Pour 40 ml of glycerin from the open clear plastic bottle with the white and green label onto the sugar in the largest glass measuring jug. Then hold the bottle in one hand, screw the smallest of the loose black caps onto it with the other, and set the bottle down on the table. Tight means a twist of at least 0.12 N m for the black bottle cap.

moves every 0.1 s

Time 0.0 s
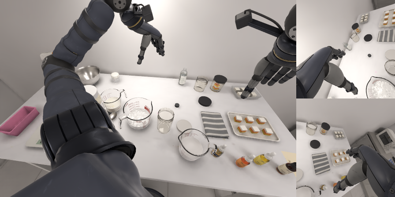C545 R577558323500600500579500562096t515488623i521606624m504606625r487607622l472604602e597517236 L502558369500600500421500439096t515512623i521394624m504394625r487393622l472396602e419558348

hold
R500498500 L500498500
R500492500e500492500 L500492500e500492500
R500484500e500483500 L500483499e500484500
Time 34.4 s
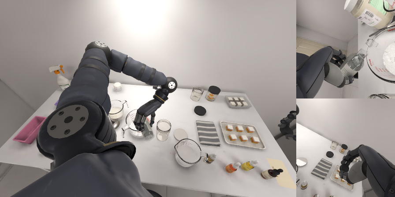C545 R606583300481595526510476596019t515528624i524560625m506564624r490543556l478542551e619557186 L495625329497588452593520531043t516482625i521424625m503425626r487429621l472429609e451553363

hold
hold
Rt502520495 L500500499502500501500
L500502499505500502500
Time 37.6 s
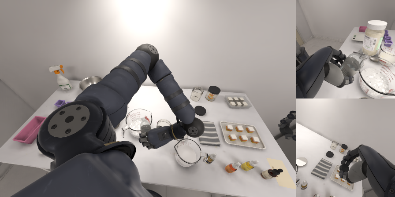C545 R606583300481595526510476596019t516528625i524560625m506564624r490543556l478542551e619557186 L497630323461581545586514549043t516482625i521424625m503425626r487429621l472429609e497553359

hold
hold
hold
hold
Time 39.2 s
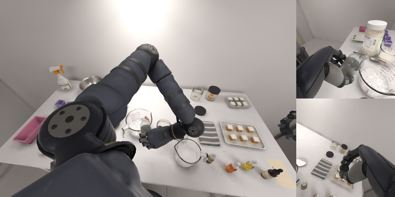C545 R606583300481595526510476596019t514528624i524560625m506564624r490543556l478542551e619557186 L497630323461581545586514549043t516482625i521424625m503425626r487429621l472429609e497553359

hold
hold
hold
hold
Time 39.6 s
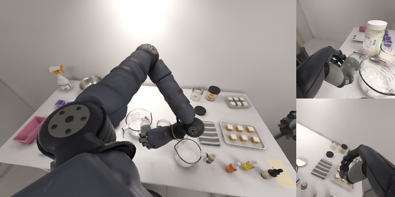C545 R606583300481595526510476596019t514528624i524560625m506564624r490543556l478542551e619557186 L497630323461581545586514549043t516482625i521424625m503425626r487429621l472429609e497553359

hold
hold
Rt501520494
hold
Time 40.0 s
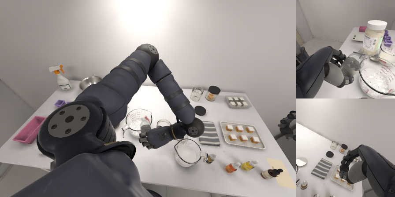C545 R606583300481595526510476596019t514528624i524560625m506564624r490543556l478542551e619557186 L497630323461581545586514549043t516482625i521424625m503425626r487429621l472429609e497553359

hold
hold
hold
hold
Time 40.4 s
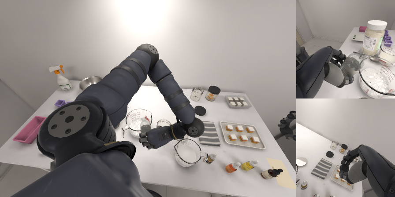C545 R606583300481595526510476596019t515528624i524560625m506564624r490543556l478542551e619557186 L497630323461581545586514549043t516482625i521424625m503425626r487429621l472429609e497553359

L501496499501502500500
L504493499502505500500
L508488498502508499500
L512484498503512499500
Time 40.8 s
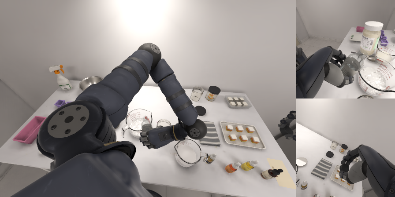C545 R606583300481595526510476596019t515528624i524560625m506564624r490543556l478542551e619557186 L499627322465580549589512544043t516482625i521424625m503425626r487429621l472429609e499552358

L515479498505515499500
L516477497506517499500
L517476497506518499500e527478483
L517476498505519499500e529468478
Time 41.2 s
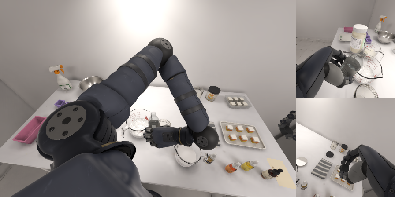C545 R606583300481595526510476596019t515528624i524560625m506564624r490543556l478542551e619557186 L507618322480576562597508521043t516482625i521424625m503425626r487429621l472429609e509545352

L517475498505519498500e526464476
L517476498506518498500e524463473
L517477498506518499500e519469476
L517477498505518499500e513477480
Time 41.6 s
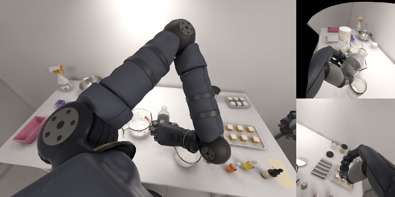C545 R606583300481595526510476596019t515528624i524560625m506564624r490543556l478542551e619557186 L515607322501571571600505494043t516482625i521424625m503425626r487429621l472429609e519530341

L518481499505518499500
Rt502520494 L520485499506518498500
L524491499506518498500
L526495499505518499500
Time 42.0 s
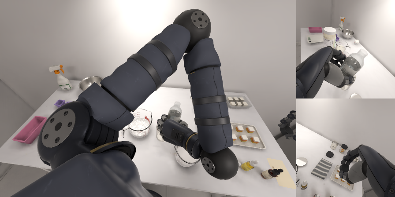C545 R606583300481595526510476596019t515528624i524560625m506564624r490543556l478542551e619557186 L525600321522565573594505467043t516482625i521424625m503425626r487429621l472429609e525524334

L528498498505518499500e514493479
L528500499506519498500e515491476
L528500499506519498500
L528500499505518498500e508502490
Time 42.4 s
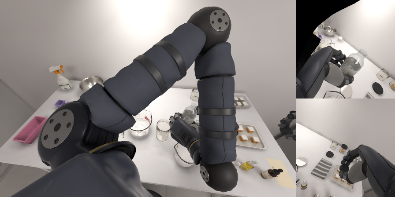C545 R606583300481595526510476596019t515528624i524560625m506564624r490543556l478542551e619557186 L538600321543558569582507443043t516482625i521424625m503425626r487429621l472429609e530522326

L528500500505518499500e505508497
L527501501505518499500e503511502
L528500500506519498500e503509501
L528500500506519498500e502506501
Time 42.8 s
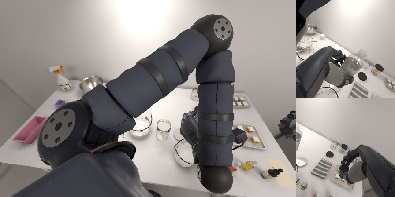C545 R606583300481595526510476596019t515528624i524560625m506564624r490543556l478542551e619557186 L551600320562552559564510424043t516482625i521424625m503425626r487429621l472429609e532525325

L528500500505518498500e501503500
L528501500505518498500e500504502
L528504500505519498500e500506502
L526508501505519499500e499509505
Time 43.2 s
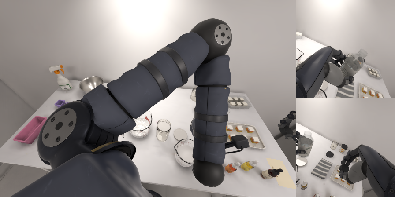C545 R606583300481595526510476596019t515528624i524560625m506564624r490543556l478542551e619557186 L564601320578546543541516410043t516482625i521424625m503425626r487429621l472429609e532527326

L525512502505518499500e499511507
R499499501 L524515502505518498500e499515508
R494500503 L523517501506519498500e497519513
R488502506 L523518501506519499500e494523516
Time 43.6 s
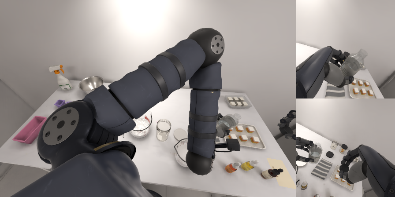C545 R605583301481595526511476596019t515528624i524560625m506564624r490543556l478542551e619557187 L576607319588541524515523404043t516482625i521424625m503425626r487429621l472429609e532534329

R479505511 L523519502505518499500e487528524
R473507516 L522519503504518498500e480531530
R472511518 L520517504504516498500e481527525
R476514517 L517514503504514499500e484521518
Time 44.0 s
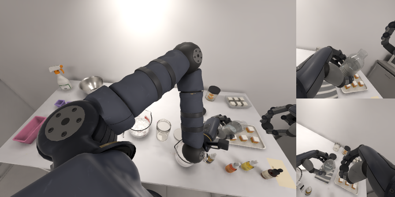C545 R595586307481595526510476596019t515528624i524560625m506564624r490543556l478542551e619558193 L586614319592538503491530405043t516482625i521424625m503425626r487429621l472429609e526545339

R486515511 L512510501503510500500e488515512
R494514506 L508506500502507500500e492507508
R499510503 Le496503504
R500507502
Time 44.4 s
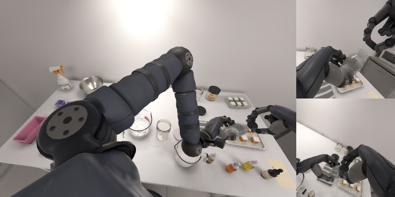C545 R591593311481595526510476596019t515528624i524560625m506564624r490543556l478542551e618561197 L590618319592538494480534408043t516482625i521424625m503425626r487429621l472429609e522550343

hold
L499501501
hold
R500500499t500520493i499494498m500488495
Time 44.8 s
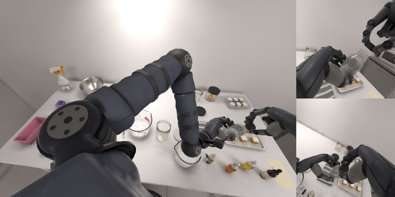C545 R591594311481595526510476596019t515528624i524560625m506564624r490543556l478542551e618562198 L590619319592538494480533408043t516482625i521424625m503425626r487429621l472429609e522551343

R500500499
hold
hold
hold
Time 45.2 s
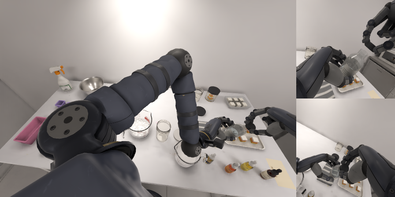C545 R591594311481595526510476596019t515528624i524560625m506564624r490543556l478542551e618562198 L590619319592538494480533408043t516482625i521424625m503425626r487429621l472429609e522551343

hold
hold
R500501501500500501500
R499502502
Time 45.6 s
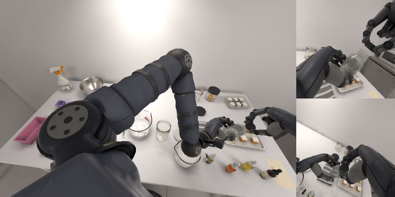C545 R592594311480595526511476596019t515528624i524560625m506564624r490543556l478542551e618562198 L590619319592538494480533408043t516482625i521424625m503425626r487429621l472429609e522551343

R499503502500500501500
R499504502500500501500 Lt502477495i499513498m501508498l500501500
R499504502
R500504501
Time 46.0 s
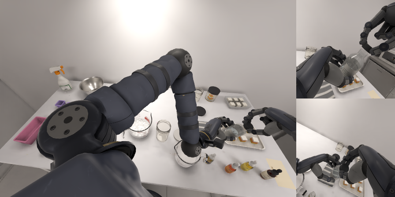C545 R591596312479594526511476596019t515528624i524560625m506564624r490543556l478542551e618563199 L590619319592538494480533408042t516482625i521424626m504425626r487429621l472429609e522551343

R500502500
R499501500
R498500500500500499500
R498501500
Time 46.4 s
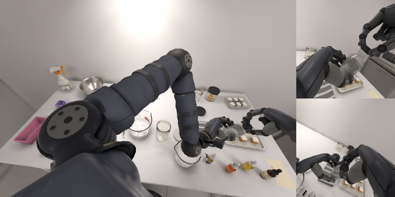C545 R591597313480594526511476596019t515528624i524560625m506564624r490543556l478542551e618563199 L590619319592538494480533408042t516482625i520424626m504425626r487429621l472430609e522551343

R498500500500501498500
R497500500501502496500
R496500499501502493500
R496501499501503490500
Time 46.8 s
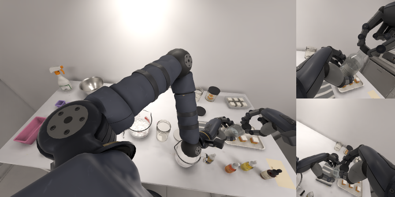C545 R590597312486595527511475596019t515528624i524560625m506564624r490543556l478542551e618563199 L590619319592538494480533408042t516482625i520425626m504425626r487429621l472430609e522551343

R496501500502503488500
R497501500502503489500
R498502500501503492500
R499502501501502494500 Lt500478495i500513498
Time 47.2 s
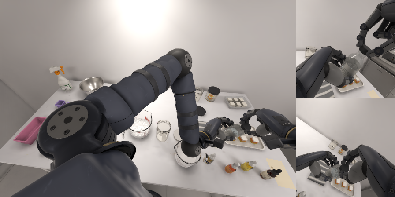C545 R590598313502596529512471595019t515528624i524560625m506564624r490543556l478542551e618564201 L590619319592538494480533408042t516482625i520424626m504425626r487429621l472430609e522551343

R500502501
R500503500
R500503500
hold
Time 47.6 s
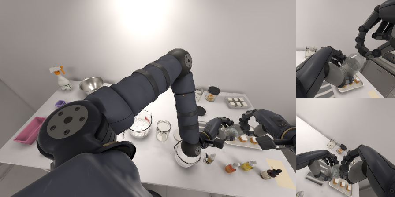C545 R590599313505595530512470595019t515528624i524560625m506564624r490543556l478542551e618565202 L590619319592538494480533408042t516482625i521425626m504425626r487429621l472430609e522551343

hold
R500500500
hold
hold
